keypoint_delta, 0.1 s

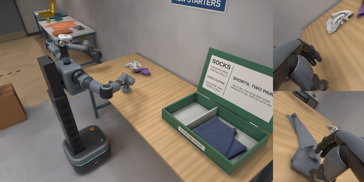R -154 1017 1578, -7 96 27, -18 -28 94, 40, tips 17 19 124, 26 76 125, 6 76 125, -15 76 121. L -495 892 2030, 0 100 0, -74 0 -68, 47, tips 16 -15 124, 26 -78 125, 6 -78 124, -15 -78 121. Base. Camera 1076, -3 56 83, 100 6 0

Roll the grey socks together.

R497517512502498496507512472t500507499i500496499m500497500r500498500 L500500500497501498503501504t500500500i500500500m500500500r500500500 B500500500
